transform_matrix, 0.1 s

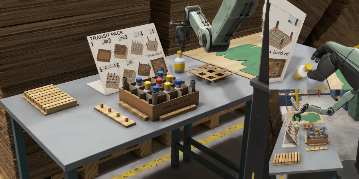R 796 -300 149, 12 -6 -99, 88 -46 13, 43, tips 20 25 149, 31 87 150, 8 87 150, -13 49 80. Base. Camera -815 994 780, 78 -48 -39, -53 -85 -2
matrix: 0.459 0.881 0.116 0.796 0.888 -0.456 -0.056 -0.300 0.003 0.129 -0.992 0.149; gripper: 0.043; thumb: 0.020 0.025 0.149; index: 0.031 0.087 0.150; middle: 0.008 0.087 0.150; ring: -0.013 0.049 0.080
base: 0.000 0.000 0.000

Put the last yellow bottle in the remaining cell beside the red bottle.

matrix: 0.451 0.884 0.121 0.798 0.892 -0.447 -0.067 -0.299 -0.005 0.138 -0.990 0.143; gripper: 0.039; thumb: 0.020 0.028 0.149; index: 0.031 0.083 0.150; middle: 0.008 0.084 0.150
